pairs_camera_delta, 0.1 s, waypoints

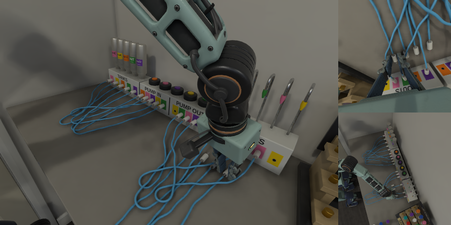R 142 141 424, 23 68 69, -64 -43 64, 19. Base. Camera 1227, 6 -85 -52

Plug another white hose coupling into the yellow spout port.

position x=+0 y=+0 z=+0 rotation rx=+0.1 ry=+0.4 rz=+0.1 grip=-19 | base forward=+0 left=+0 turn_left=+0.0
